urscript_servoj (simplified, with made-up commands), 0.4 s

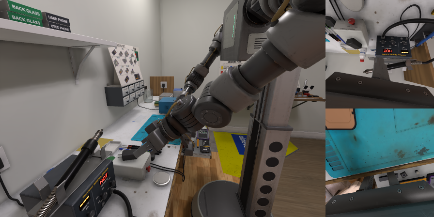R joints 35 -7 -88 56 -58 -48 -38, 320 49 30, 0 0 -100, -8 -100 0, 34. L joints 34 76 -86 110 13 -30 69, 474 462 259, 75 -6 -66, 19 97 13, 0. Torso joints 914. Base. Camera 329 843 528, 16 -94 -30, -99 -16 -3
right: servoj([0.6067, -0.1267, -1.5407, 0.9698, -1.0096, -0.8330, -0.6620])
right: rq_move(176)
left: servoj([0.5895, 1.3285, -1.5096, 1.9262, 0.2241, -0.5265, 1.2074])
left: rq_move(255)
set_torso([0.914])
set_base([0.000, 0.000, 0.0000])

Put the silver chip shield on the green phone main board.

right: servoj([0.5477, -0.0046, -1.4191, 1.2109, -1.1621, -0.9749, -0.3601])
right: rq_move(187)
left: servoj([0.5894, 1.3290, -1.5096, 1.9310, 0.2253, -0.5314, 1.2051])
left: rq_move(254)
set_base([0.000, 0.000, -0.0004])
